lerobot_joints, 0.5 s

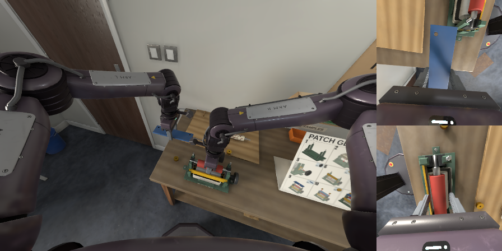R joints 105 29 -118 115 -66 3 -79, 401 -101 903, 0 0 -100, 95 -30 0, 50. L joints 110 15 -119 82 -69 22 48, 542 76 967, 0 0 -100, -95 30 0, 49. Torso joints 739. Base. Camera 138 -1 1451, 69 0 -73, 0 -100 0
{"right_j1.pos": 105.3, "right_j2.pos": 29.1, "right_j3.pos": -117.8, "right_j4.pos": 115.0, "right_j5.pos": -66.4, "right_j6.pos": 3.4, "right_j7.pos": -79.0, "right_grip.pos": 46, "left_j1.pos": 110.1, "left_j2.pos": 15.1, "left_j3.pos": -118.6, "left_j4.pos": 81.9, "left_j5.pos": -69.4, "left_j6.pos": 22.2, "left_j7.pos": 48.5, "left_grip.pos": 45, "t1.pos": 739.3, "forward.pos": 0.0, "left.pos": 0.0, "turn_left.pos": 0.0}

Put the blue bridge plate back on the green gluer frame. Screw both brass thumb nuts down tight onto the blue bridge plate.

{"right_j1.pos": 109.7, "right_j2.pos": 31.2, "right_j3.pos": -114.7, "right_j4.pos": 117.0, "right_j5.pos": -70.0, "right_j6.pos": 8.2, "right_j7.pos": -78.8, "right_grip.pos": 46, "left_j1.pos": 110.2, "left_j2.pos": 15.1, "left_j3.pos": -118.4, "left_j4.pos": 82.1, "left_j5.pos": -69.5, "left_j6.pos": 22.2, "left_j7.pos": 48.7, "left_grip.pos": 36, "t1.pos": 739.4, "forward.pos": 0.0, "left.pos": 0.1, "turn_left.pos": 0.0}
